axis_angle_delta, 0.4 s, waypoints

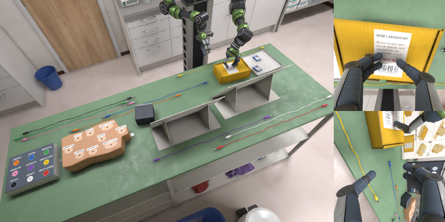R 366 -167 154, 73 -8 -67, 67 -8 74, 60, tips 0 -39 145, 12 38 146, -12 38 147. L 512 -38 90, 8 2 -100, -12 -99 -2, 30, tips 0 24 145, 12 -23 147, -12 -23 147. Base. Camera 1401 -783 1078, -57 14 -81, 36 93 -9

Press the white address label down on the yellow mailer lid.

right position: 0.0 -0.2 0.1; rotation: -0.72 -0.34 -0.61 0.7; gripper: 6.0; thumb: 0.0 0.0 0.0; index: 0.0 0.0 0.0; middle: 0.0 0.0 0.0
left position: -3.4 0.7 0.0; rotation: -0.19 -0.98 0.00 3.9; gripper: 3.1; thumb: 0.0 0.0 0.0; index: 0.0 0.0 0.0; middle: 0.0 0.0 0.0
base: 0.0 0.0 0.0
